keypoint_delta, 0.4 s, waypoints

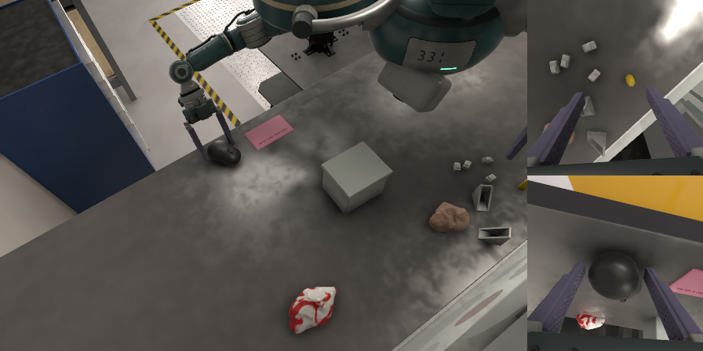R -206 758 582, 29 81 -50, 79 9 61, 77. L 537 668 439, 0 100 0, 98 0 -21, 80. Camera 781, -8 84 54, 100 10 0

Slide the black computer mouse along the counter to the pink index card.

R497489505497501498504501503 L500500500
